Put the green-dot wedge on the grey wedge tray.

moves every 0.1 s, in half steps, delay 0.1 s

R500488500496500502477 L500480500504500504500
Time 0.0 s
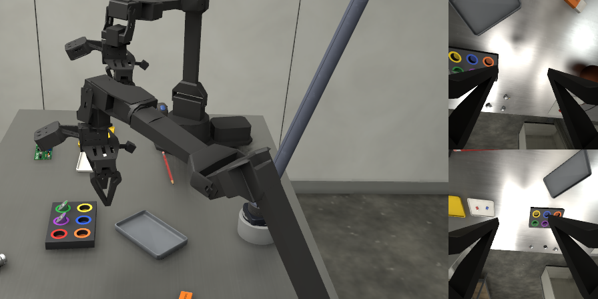C528 R456622527500600501528501404066 L460642463501600499527498404066

R494496497
R487506490496502502500
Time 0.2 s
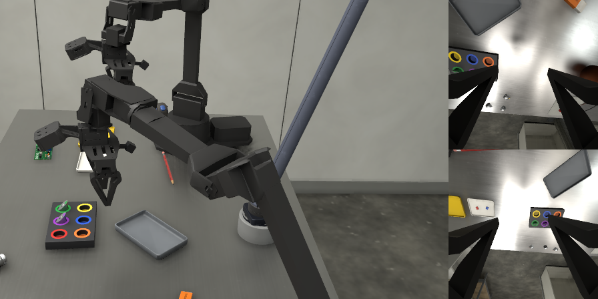C528 R456622527500600501528501404061 L460642463501600499527498404066

R470530480496504500500
R449560468498506500500 L500478500
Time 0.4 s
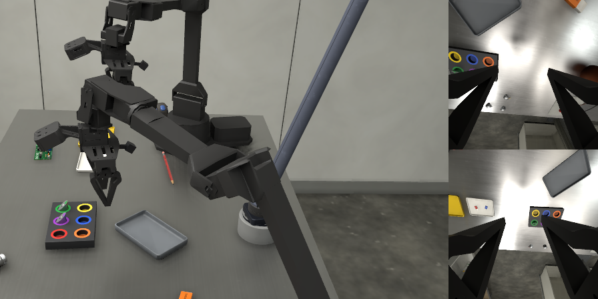C528 R455623526500600500528500404044 L460642463501600499527498404066

R430584458498508498500
R421598452498508498500
